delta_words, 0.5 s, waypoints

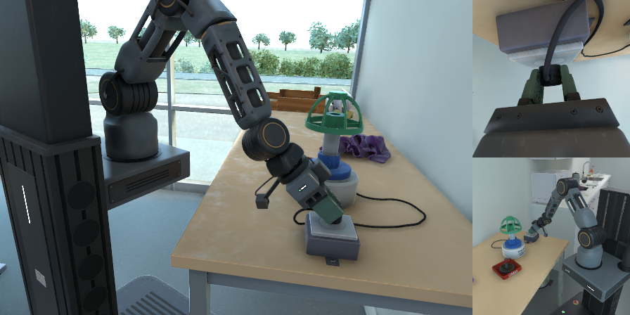R 197 302 574, 72 68 -11, 14 1 99, 31. Base. Camera 382, 1 33 94, 100 -4 0

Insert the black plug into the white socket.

R right 2 down 23 tipleft 2 close 31
